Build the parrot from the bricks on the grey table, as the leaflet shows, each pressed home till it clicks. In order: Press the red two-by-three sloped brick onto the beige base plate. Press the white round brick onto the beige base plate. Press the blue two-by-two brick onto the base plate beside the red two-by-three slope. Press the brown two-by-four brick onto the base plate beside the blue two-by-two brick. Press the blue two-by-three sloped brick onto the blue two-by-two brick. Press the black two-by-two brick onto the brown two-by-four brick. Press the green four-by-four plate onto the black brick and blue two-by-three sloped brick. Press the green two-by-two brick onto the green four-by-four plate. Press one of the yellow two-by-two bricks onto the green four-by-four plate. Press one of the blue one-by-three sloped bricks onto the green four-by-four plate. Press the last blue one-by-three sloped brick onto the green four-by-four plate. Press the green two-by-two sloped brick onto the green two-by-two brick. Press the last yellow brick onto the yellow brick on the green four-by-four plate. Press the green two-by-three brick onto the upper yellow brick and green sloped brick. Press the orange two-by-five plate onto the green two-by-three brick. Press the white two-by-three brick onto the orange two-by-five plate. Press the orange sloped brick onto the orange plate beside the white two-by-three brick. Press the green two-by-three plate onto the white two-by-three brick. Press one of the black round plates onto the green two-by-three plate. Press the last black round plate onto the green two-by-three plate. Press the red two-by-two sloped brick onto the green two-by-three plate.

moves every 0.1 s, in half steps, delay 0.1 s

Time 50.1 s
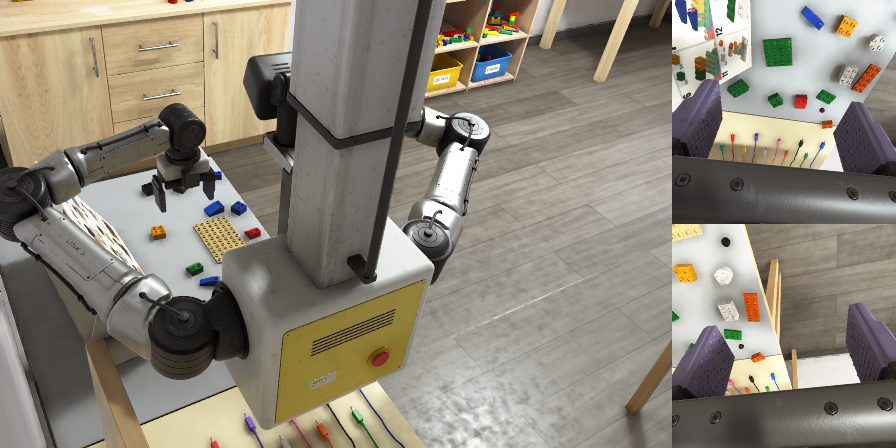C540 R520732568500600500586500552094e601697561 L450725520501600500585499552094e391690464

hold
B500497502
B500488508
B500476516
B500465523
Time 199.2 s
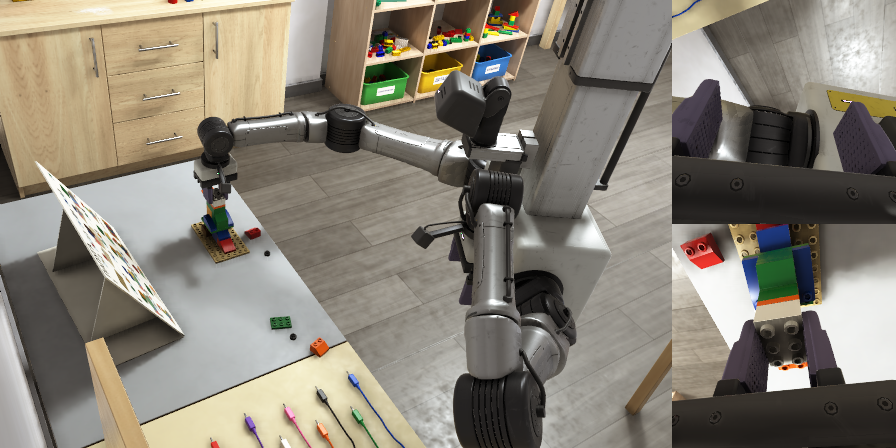C540 R459766575500600500415500447031e537721601 L582693443500600500497500600094e578677368

hold
R503512501500500500511
R503504501
R502502499
hold
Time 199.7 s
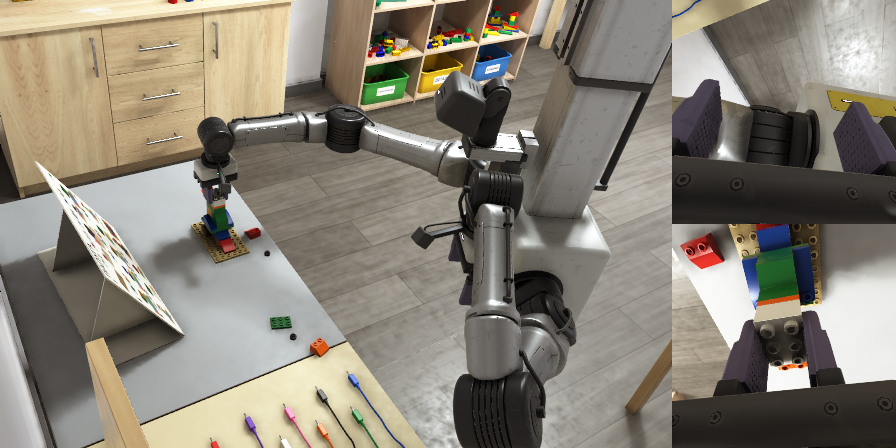C540 R459766575500600500415500447031e536721601 L583693443500600500497500600094e578677368

hold
hold
hold
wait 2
R501478502
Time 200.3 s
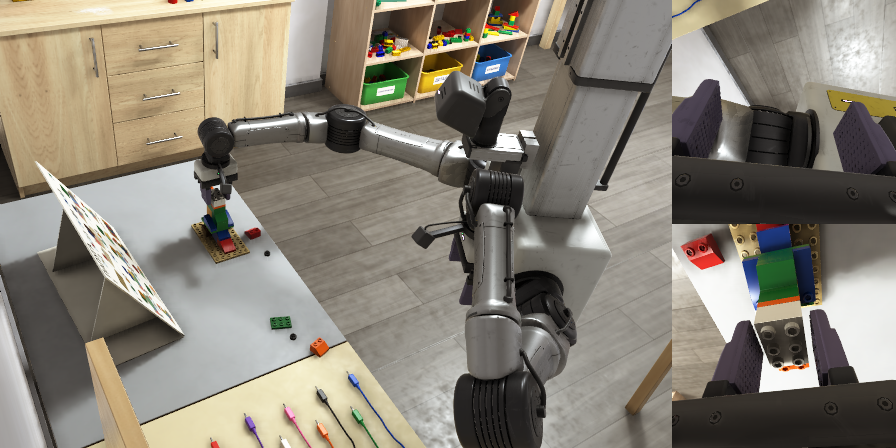C540 R459766575500600500415500447042e537721601 L583693443500600499497501600094e578677368

R503460497500500500504
R519454473500496500500
R543464445500494500500
R565484419500492500500e511494522
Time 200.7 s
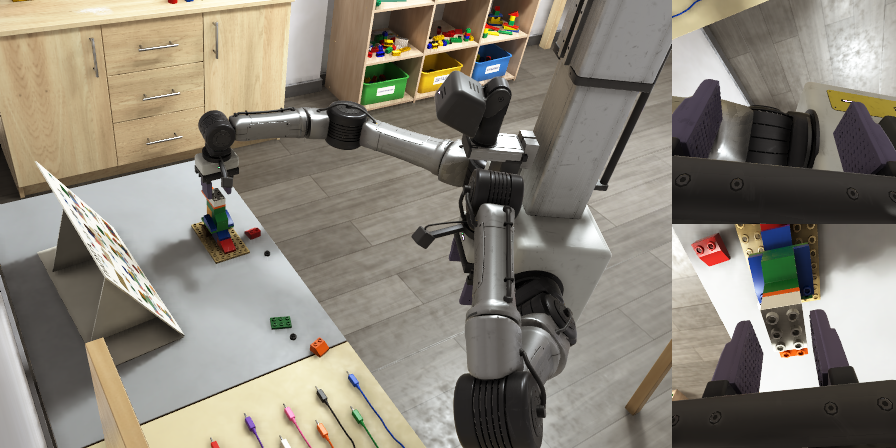C540 R462758571500600500416500446045e538718603 L582693443500600500497500600094e578677368

R576502404499490498500e508502514
R582516397499490498500e506506509
R581522395499490498500
R582526397499490498500
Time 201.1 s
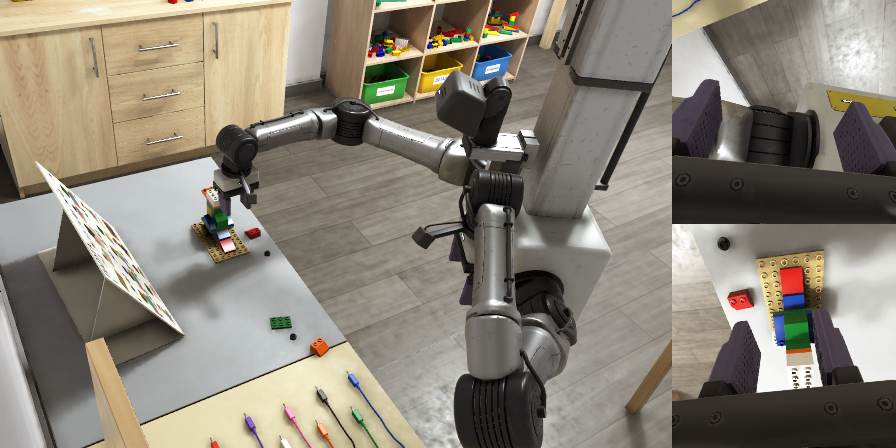C540 R478759551499600500420500440046e539719605 L583693443500600500497500600094e578678368

R581530395499490498500
R581532395499490498500
R580534398500490500500
R580536398500490500500
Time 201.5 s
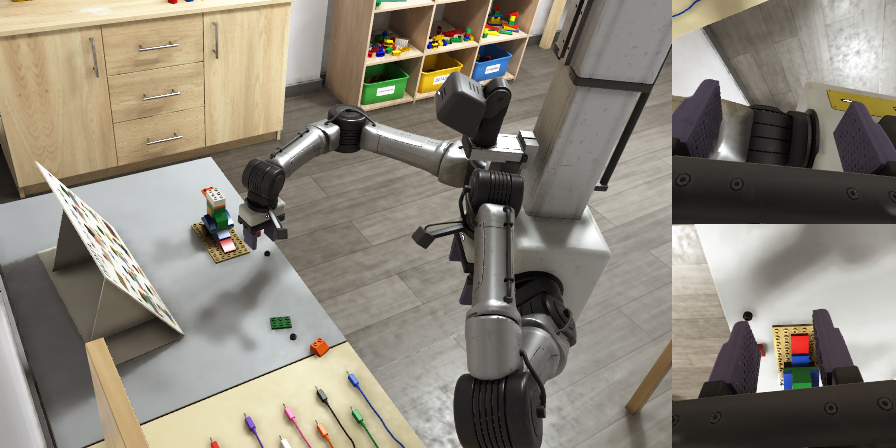C540 R495765530500600500424500435046e536724599 L583693443500600499497501600094e578677368

R578536398499490498500e477522442
R578538398499490498500e478520438
R579540400497490499500e479524431
R578544403498490501500
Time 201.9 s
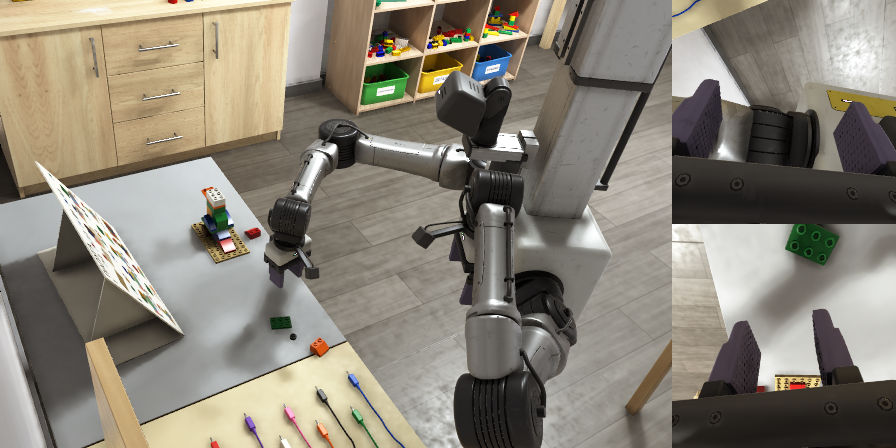C540 R511773508500600500429500429046e531728585 L583693443500600499497501600094e578677368

R576544404500490500500
R568546411500490500500
R558544424499492498500
R543540446499494498500
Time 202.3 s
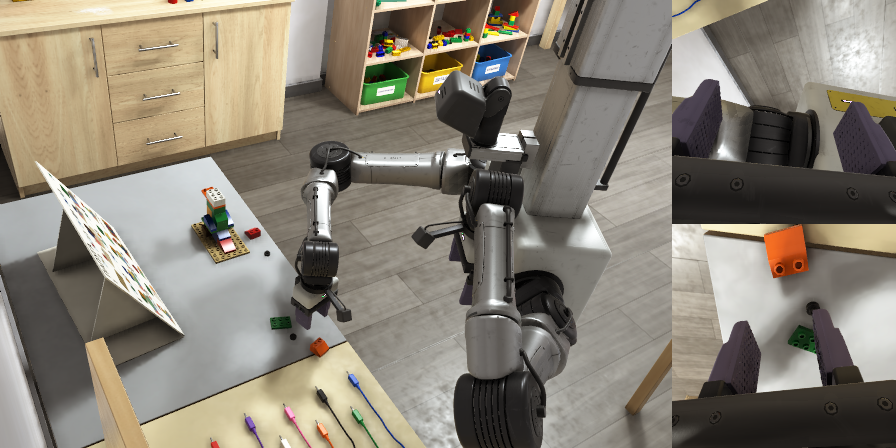C540 R526782489500600500434500425046e529736568 L583693443500600499497501600094e578677368

R528532468500496500500
R512518487
hold
hold
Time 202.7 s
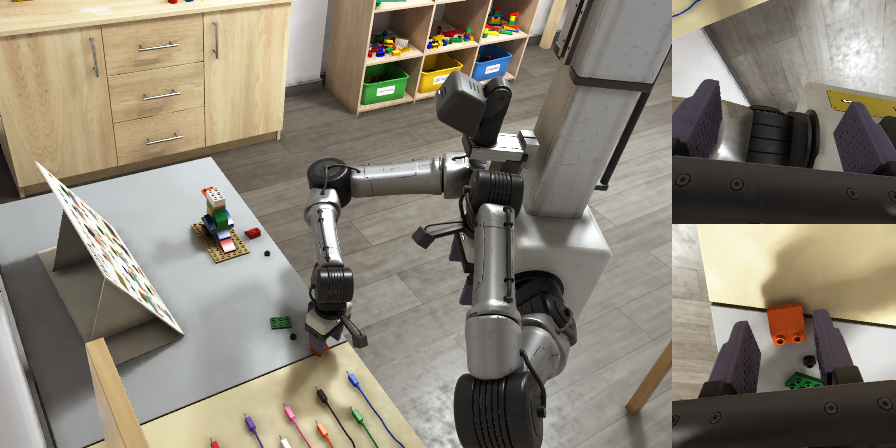C540 R532788482500600500436500423046e529739564 L583693443500600499497501600094e578677368

hold
hold
R500512500
R500524500
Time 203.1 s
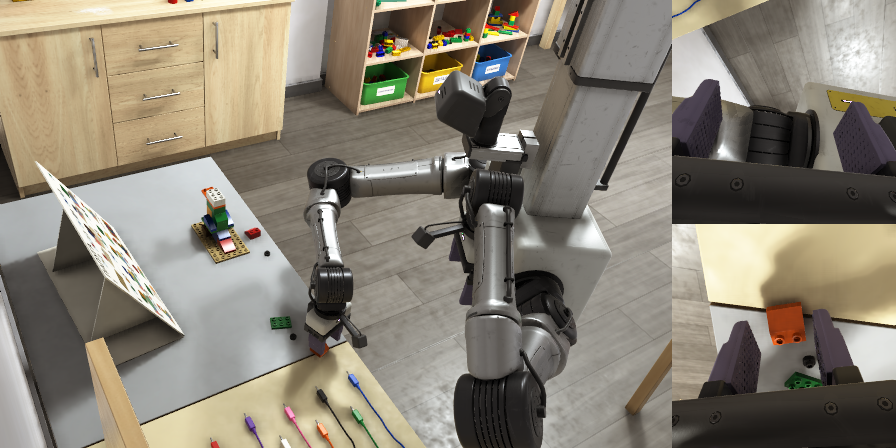C540 R531789482500600500436500423046e529739564 L583693443500600499497501600094e578677368

R500530500
R500526500498500501460
R500518500498500501460
R500510500500500500460
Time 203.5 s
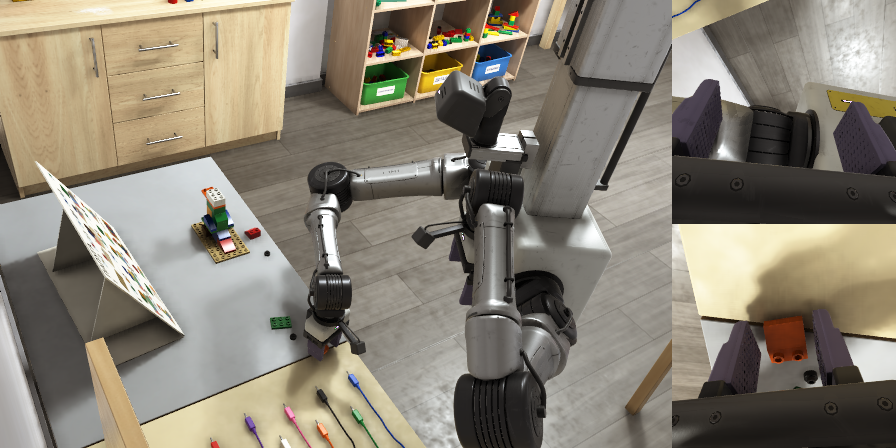C540 R531794482500600500436500423046e530742564 L583693443500600499497501600094e578677368

R500506500
R500502500500500500460
R500500500500500500465
hold
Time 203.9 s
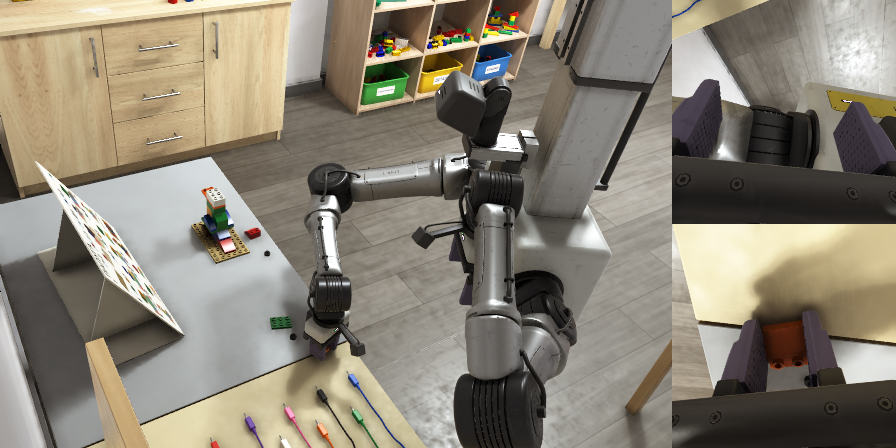C540 R531795482500600500436500423031e530742564 L583693443500600499497501600094e578677368

hold
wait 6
R500486500
R497468503500504500500
R484452524500528500500
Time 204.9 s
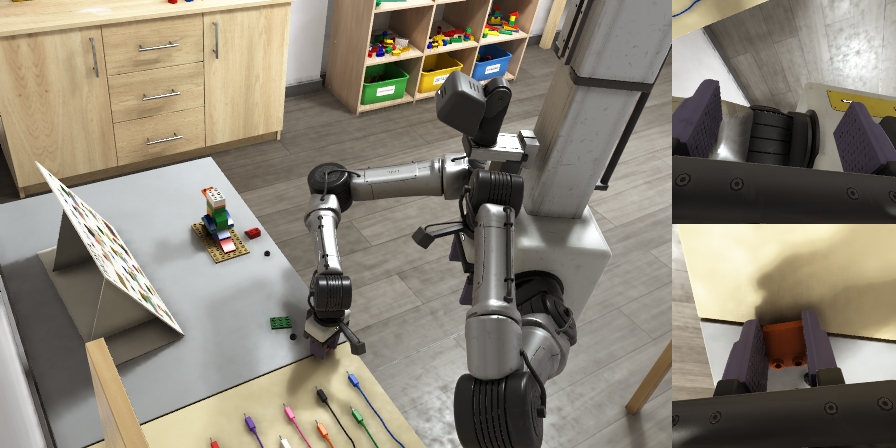C540 R531792483500600500435500424031e529741564 L583693443500600499497501600094e578677368

R464442546500556500500
R444440571500578500500e502466570
R433444586500588500500
R428452595502592499500
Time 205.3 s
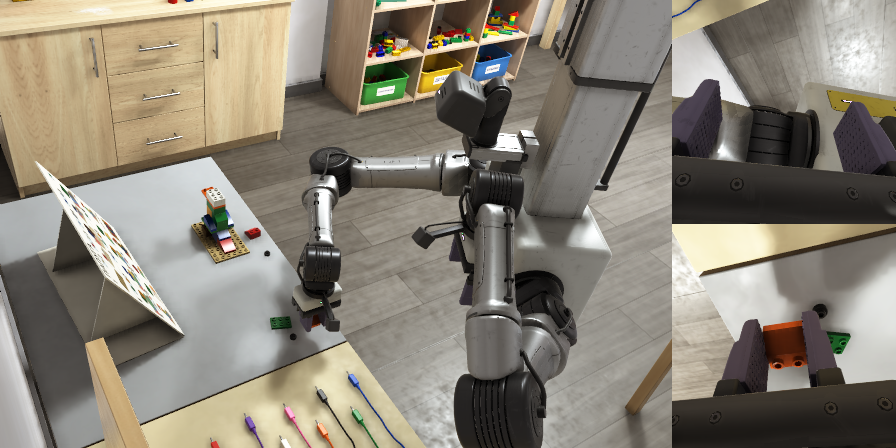C540 R521779496500600499406499466031e530735578 L583693443500600500497500600094e578677368

R427458598502594499500
R425460598500594500500
R425464598500594500500
R423466599500594500500
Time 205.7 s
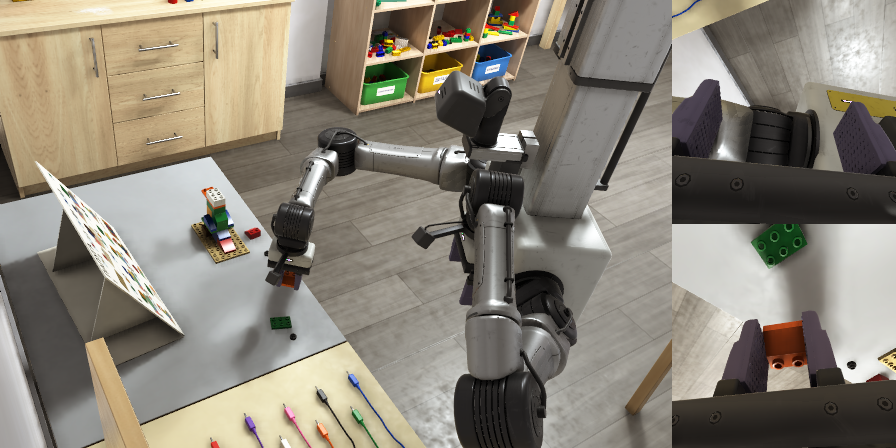C540 R505771517500600500406500534031e534731593 L583693443500600500497500600094e578677368

R423466599500592500500e520478552
R423468599500594500500e517472543
R423468599500594500500
R423472599502594499500
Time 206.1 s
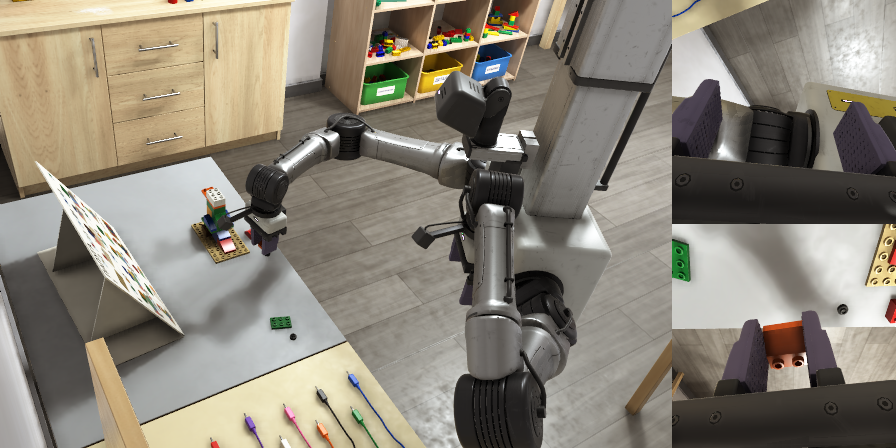C540 R489764538500600499449501586031e538726603 L583693443500600500497500600094e578677368

R423472599503592501500
R423474599501592502500
R422474602501594502500
R422476602500594500500
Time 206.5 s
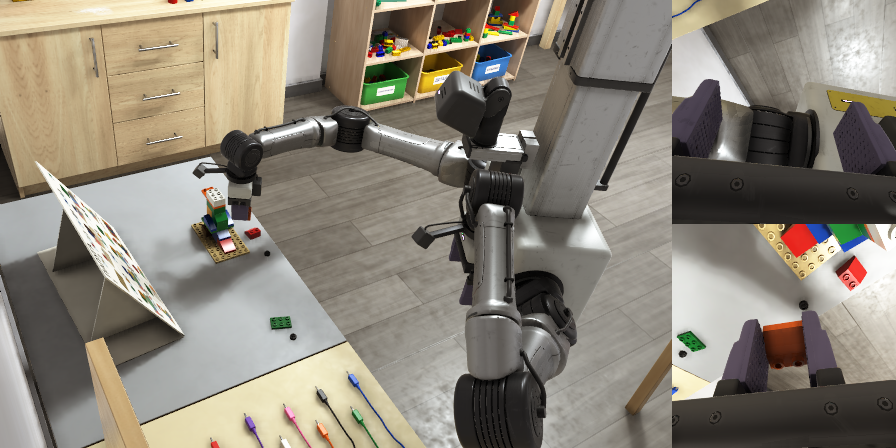C540 R472758560500600499516501599031e539723605 L583693443500600500497500600094e578677368

R423478599502592499500e488474479
R426482591503586501500
R433486582503576501500
R448496564501560502500
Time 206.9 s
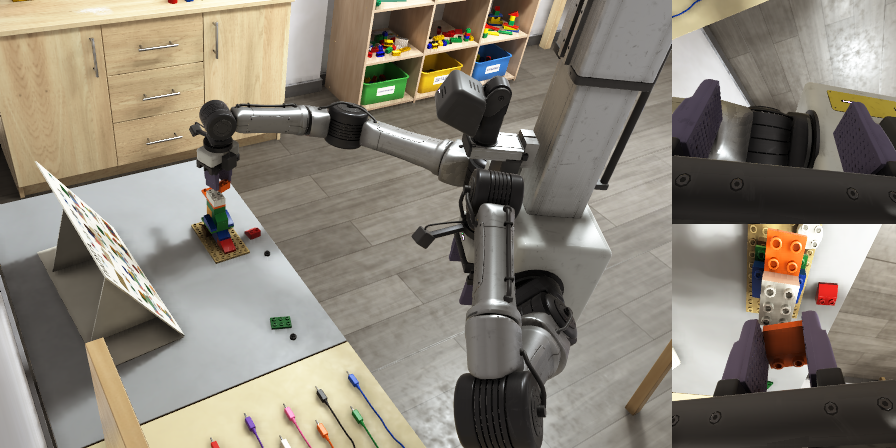C540 R457754580501600499571500570031e536718599 L583693443500600499497501600094e578677368

R463502547501546502500
R480512525503526501500
R491518506
R497520497
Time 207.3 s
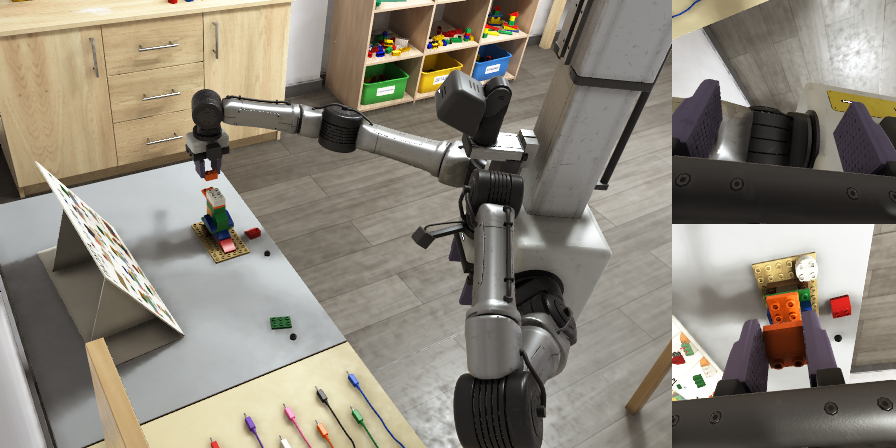C540 R452756587500600500585500553031e533718593 L583693443500600499497501600094e578677368

R499516498
R500512500
R500508500
hold
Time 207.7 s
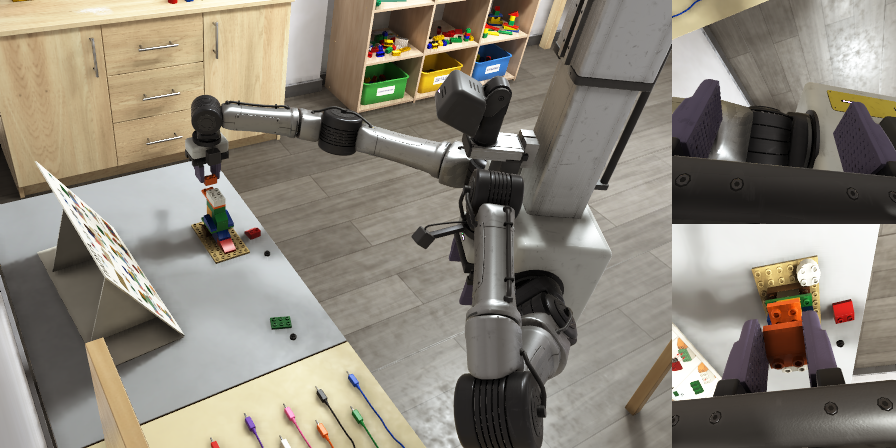C540 R452758586500600500585500553031e533719593 L583693443500600500497500600094e578677368

hold
hold
R500512500
R501524497
R503528497
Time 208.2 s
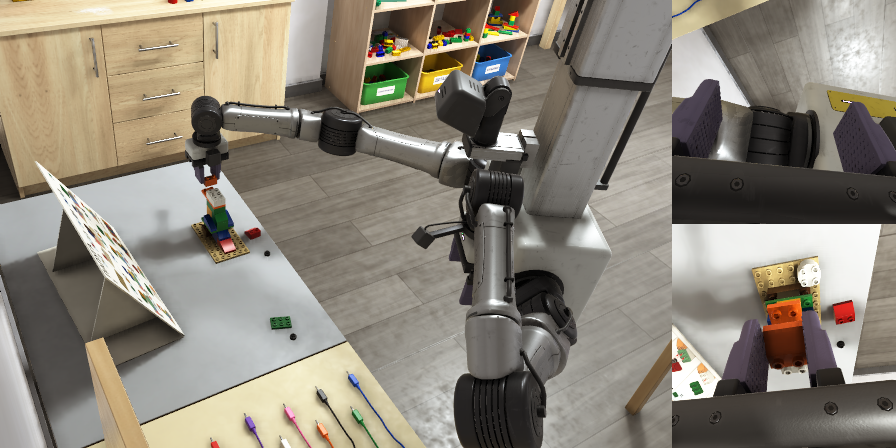C540 R452760586500600500585500553031e533721593 L583693443500600500497500600094e578677368

R503520497
R501512497
R499510498
R499508498
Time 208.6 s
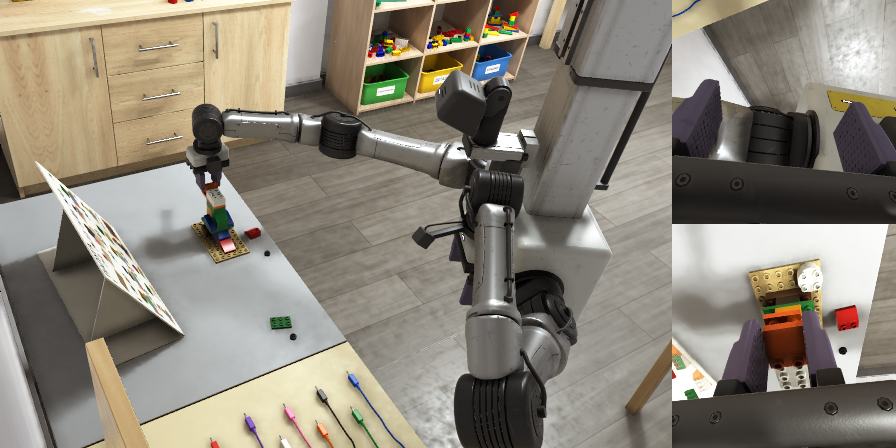C540 R452764586500600500585500553031e533722594 L583693443500600500497500600094e578677368

R500508500
R500508500
R500508500
R500510500
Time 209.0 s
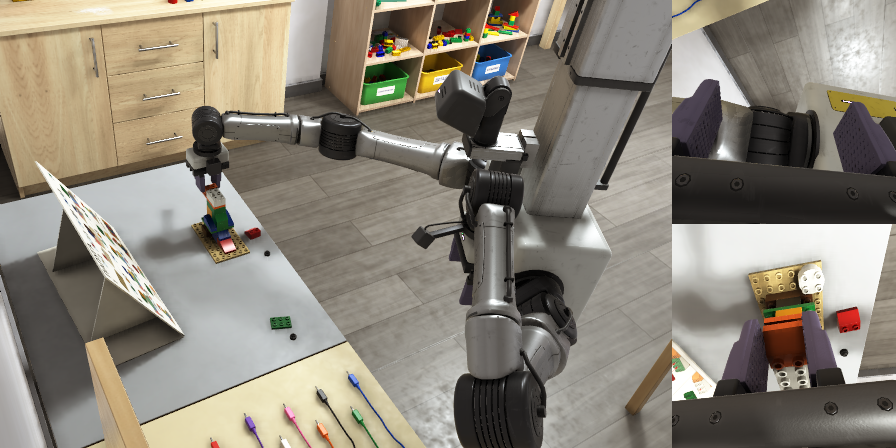C540 R452765586500600500585500553031e533723594 L583693443500600500497500600094e578677368

hold
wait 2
R500512500
R500516500
R500520500
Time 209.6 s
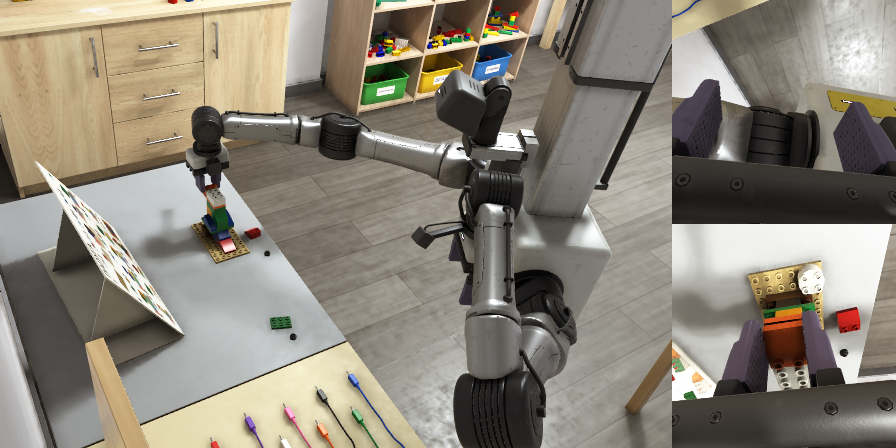C540 R452766586500600500585500553031e533723594 L583693443500600500497500600094e578677368

hold
hold
R502508499501500502511
R502502499
hold
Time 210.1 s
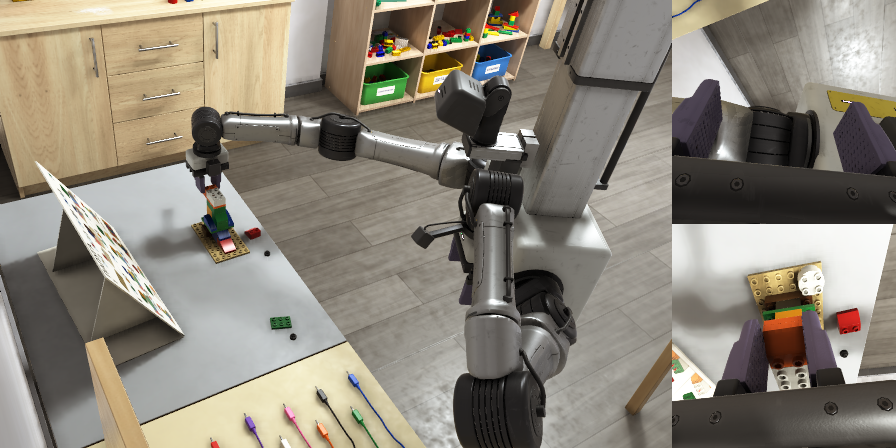C540 R452766586500600499585500553031e533724594 L582693443500600500497500600094e578677368

hold
hold
hold
R498498501
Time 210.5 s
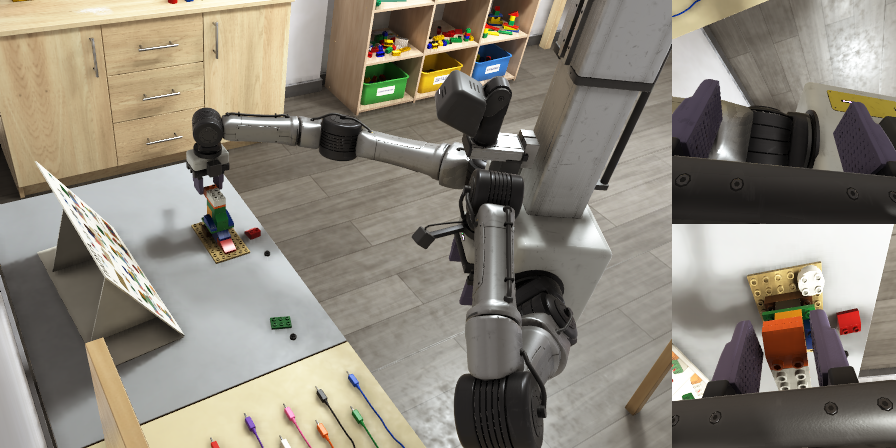C540 R452766586500600500585500553042e534724594 L583693443500600499497501600094e578677368

hold
hold
hold
R500480500
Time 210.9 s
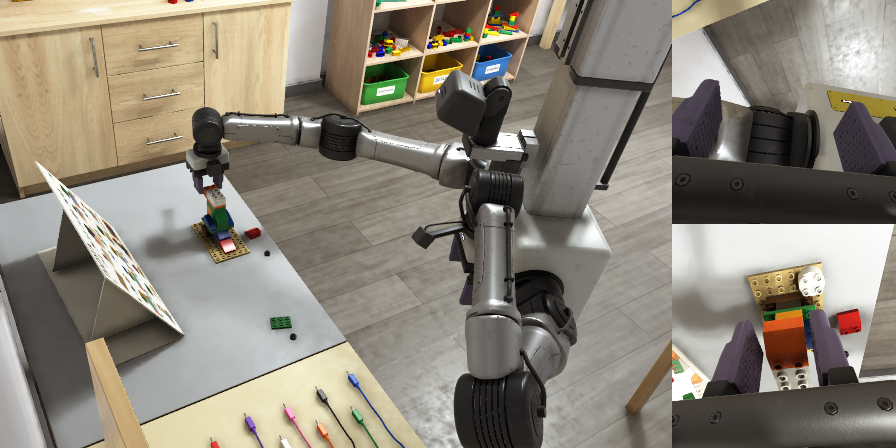C540 R452766586500600500585500553042e534724594 L583693443500600499497501600094e578677368

R502458495500498500504
R517450472500488500500e506476521
R536460445500476500500e517488538
R556476418500466500500e518500540
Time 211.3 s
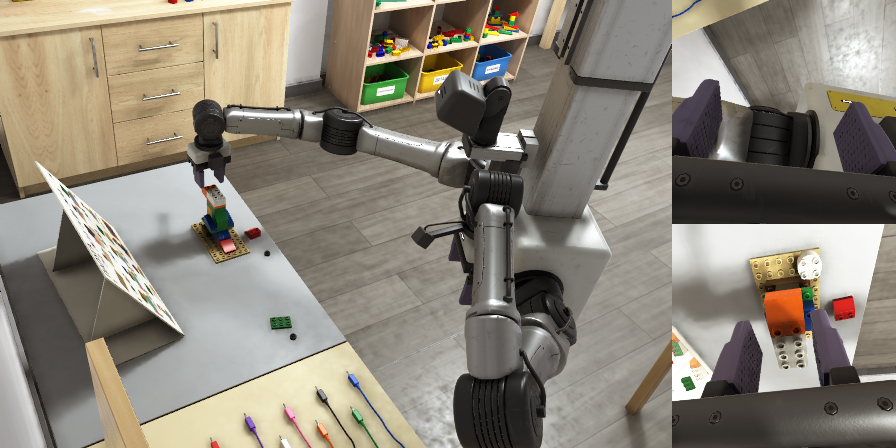C540 R456757580499600500580501560046e535720598 L582693443500600500497500600094e578677368

R569494398499460498500e516514530
R574510387499458498500e512518519
R574518387499458498500e501518504
R572524388499458498500e497520493
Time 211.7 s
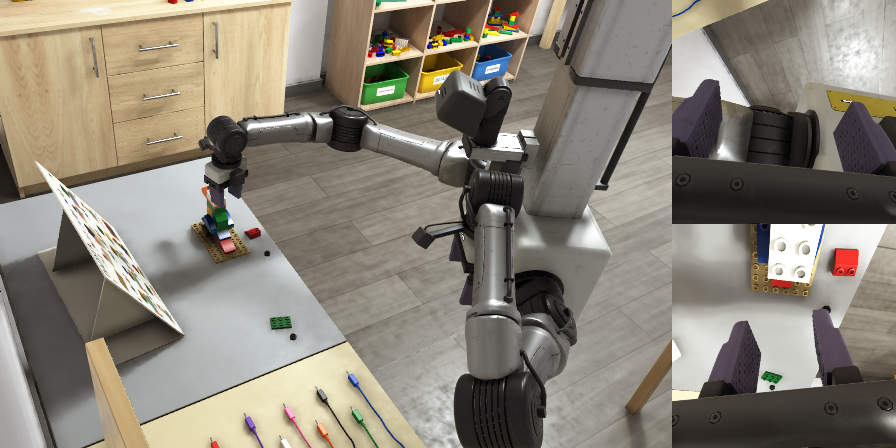C540 R470758557500600500558500581046e538723603 L583693443500600500497500600094e578677368

R571530391499458498500e494520485
R570534389500458500500e491524476
R571536391500458500500e488526468
R571540391499458498500e484526459
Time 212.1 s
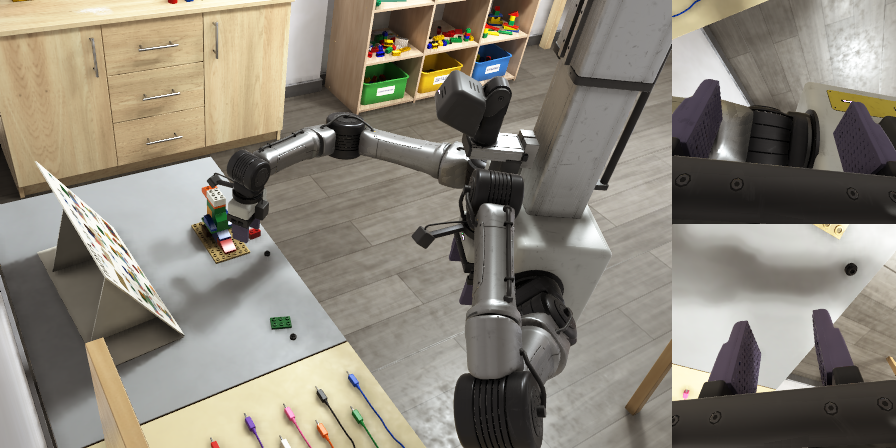C540 R485764534499600500531500595046e536727598 L583693443500600499497501600094e578677368

R568544394499458498500
R567552396499458498500
R565556402498458501500
R556562413498462501500
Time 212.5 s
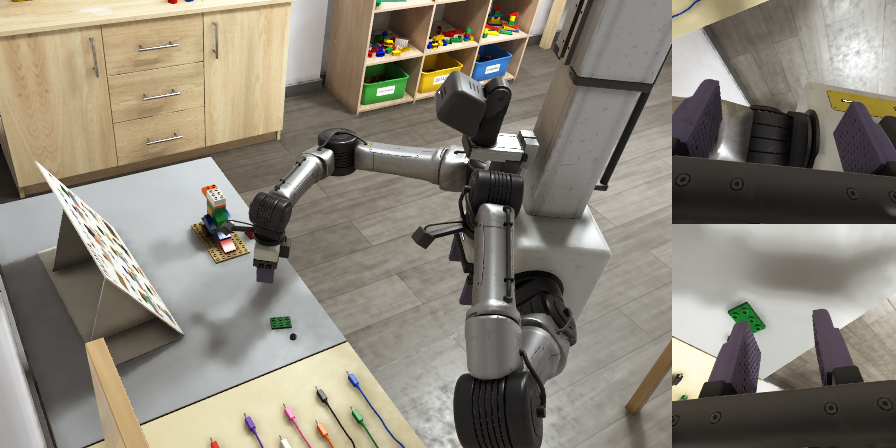C540 R499775512500600500501500600046e532734587 L583693443500600499497501600094e578677368

R546564430500466500500
R529558454499474498500
R516544476499482498500
R505524491500492500500
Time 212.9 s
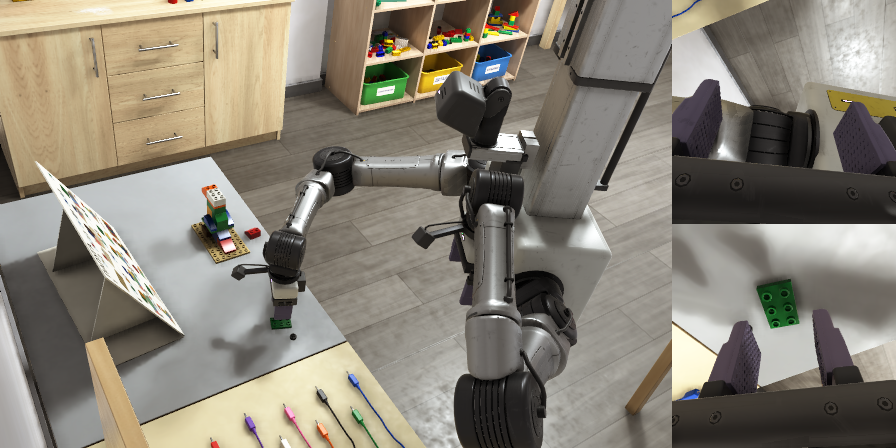C540 R506787502500600500481500598046e532741579 L583693443500600499497501600094e578677368

hold
R498502501
hold
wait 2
R500514500
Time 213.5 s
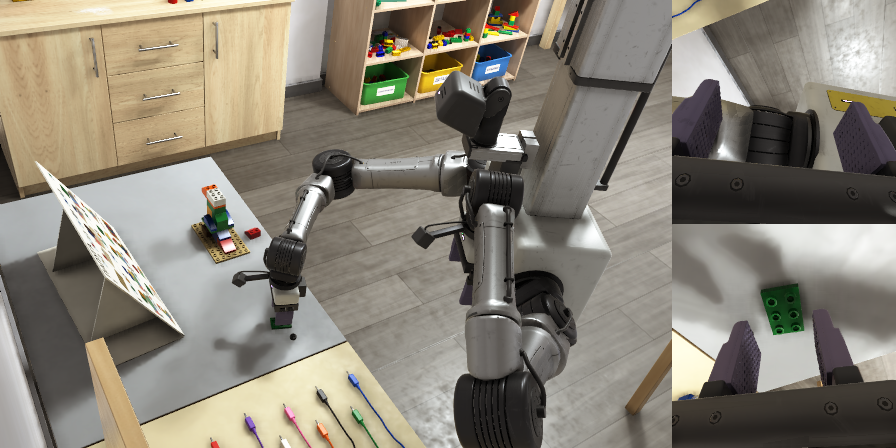C540 R506788501500600500480500598046e532742579 L583693443500600499497501600094e578677368

R500528500
R500536500
R500532500500500500460e504512499
R500524500500500500460e502506499
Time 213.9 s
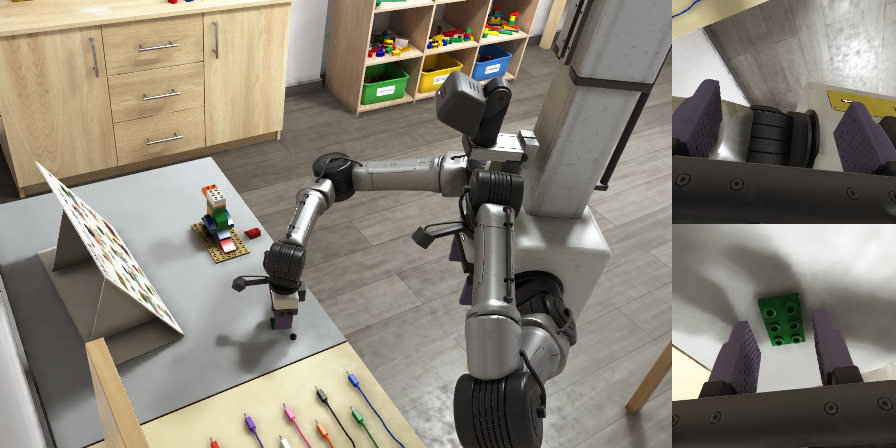C540 R506794501500600500480500598046e533745579 L583693443500600499497501600094e578677368

R500514500500500500460e501502502
hold
R500500500500500500462
hold
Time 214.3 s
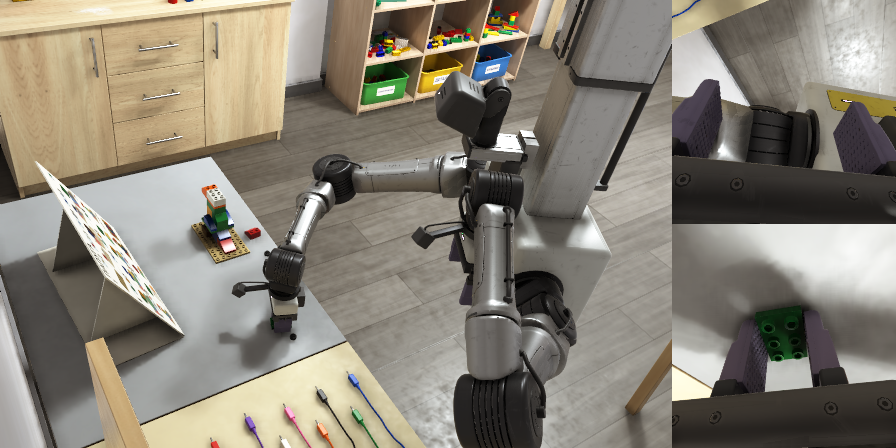C540 R507796501500600500480500598031e533745578 L583693443500600500497500600094e578677368

hold
hold
hold
R500486500
R498468505500502500500
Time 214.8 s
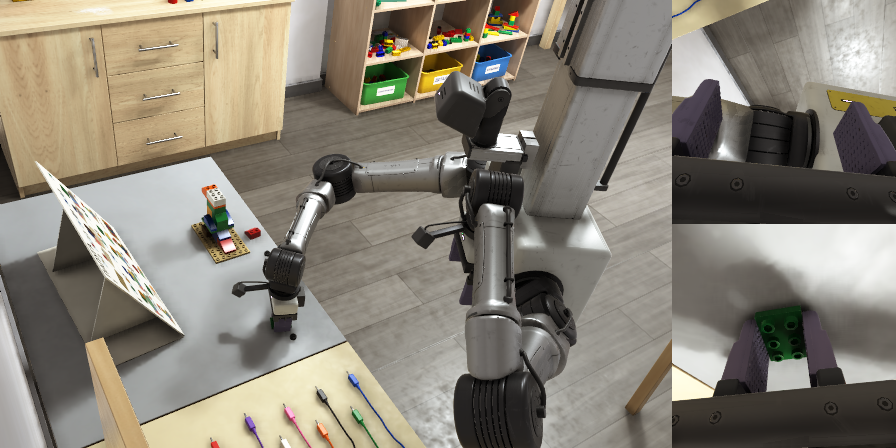C540 R507795501500600500480500598031e533745579 L583693443500600499497501600094e578677368

R482452526500514500500
R467444552500528500500
R450440575500540500500
R441442592500544500500
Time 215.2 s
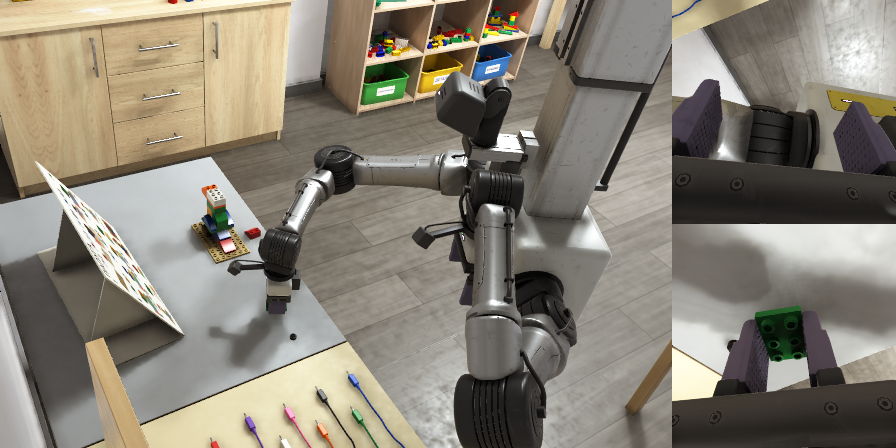C540 R500784511500600500498500600031e533739586 L583693443500600500497500600094e578677368

R435444598500546500500
R435446598500548500500e514464552
R435450598500548500500e514464546
R434452601500546500500e513468540
